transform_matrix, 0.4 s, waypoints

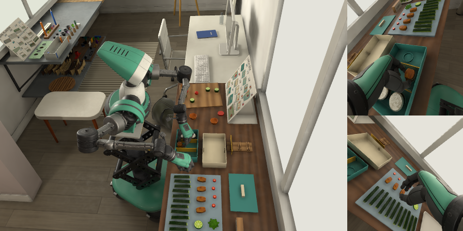R 371 -457 1056, 0 0 -100, 98 17 -1, 13, tips 15 33 125, 24 61 125, 6 61 125, -10 40 66, -21 39 59. L 332 -158 894, -27 -9 -96, -69 71 13, 12, tips 15 -27 124, 15 -66 125, 6 -43 71, -10 -42 63, -22 -40 57. Base. Camera 475 -1284 2214, -11 72 -69, 99 9 -7
right matrix: -0.175 0.985 -0.005 0.371 0.985 0.175 -0.004 -0.457 -0.003 -0.005 -1.000 1.056; gripper: 0.013; thumb: 0.015 0.033 0.125; index: 0.024 0.061 0.125; middle: 0.006 0.061 0.125; ring: -0.010 0.040 0.066; little: -0.021 0.039 0.059
left matrix: -0.674 -0.688 -0.268 0.332 -0.694 0.714 -0.087 -0.158 0.251 0.127 -0.959 0.894; gripper: 0.012; thumb: 0.015 -0.027 0.124; index: 0.015 -0.066 0.125; middle: 0.006 -0.043 0.071; ring: -0.010 -0.042 0.063; little: -0.022 -0.040 0.057
base: 0.000 0.000 0.000

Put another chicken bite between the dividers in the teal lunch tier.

right matrix: -0.179 0.984 -0.007 0.371 0.984 0.179 -0.006 -0.457 -0.005 -0.008 -1.000 1.057; ring: -0.010 0.040 0.065; little: -0.021 0.040 0.058
left matrix: -0.671 -0.692 -0.266 0.332 -0.697 0.711 -0.091 -0.158 0.252 0.125 -0.960 0.897; gripper: 0.018; thumb: 0.015 -0.024 0.124; index: 0.015 -0.070 0.125; middle: 0.006 -0.044 0.074; ring: -0.010 -0.041 0.065; little: -0.021 -0.039 0.059
